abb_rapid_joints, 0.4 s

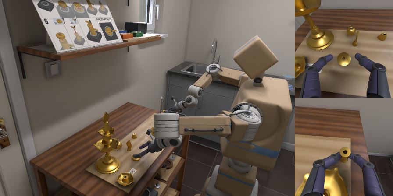R joints 95 27 -126 101 -29 -50 -124, 565 -200 849, 79 4 -62, 6 -100 0, 9, tips 0 -11 145, 0 15 146. L joints 98 42 -125 124 -52 -65 -102, 477 299 864, 78 10 -62, 13 -99 0, 58, tips 0 37 146, 0 -37 147. Torso joints 458. Base. Camera 26 1028 1550, 45 -80 -40, -86 -51 4
T_ROB_R: MoveAbsJ [95.5,26.7,-125.9,100.9,-29.4,-50.2,-124.0], vmax, fine, tool0;
T_ROB_R: g_MoveTo 9.3;
T_ROB_R: Set_thumb [0.0,-11.1,145.1];
T_ROB_R: Set_index [0.0,14.8,146.2];
T_ROB_L: MoveAbsJ [97.5,42.0,-124.7,124.1,-52.1,-64.7,-101.6], vmax, fine, tool0;
T_ROB_L: g_MoveTo 57.6;
T_ROB_L: Set_thumb [0.0,37.4,146.2];
T_ROB_L: Set_index [0.0,-36.8,146.8];
Set_torso [458.1];
Set_base [0.0,0.0,0.0];

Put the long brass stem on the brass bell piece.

T_ROB_R: MoveAbsJ [98.6,27.8,-122.6,104.0,-36.7,-49.2,-120.1], vmax, fine, tool0;
T_ROB_R: g_MoveTo 0.0;
T_ROB_R: Set_thumb [0.0,19.5,125.0];
T_ROB_R: Set_index [0.0,-29.6,114.0];
T_ROB_L: g_MoveTo 57.8;
T_ROB_L: Set_thumb [0.0,37.3,146.5];
T_ROB_L: Set_index [0.0,-37.2,146.8];
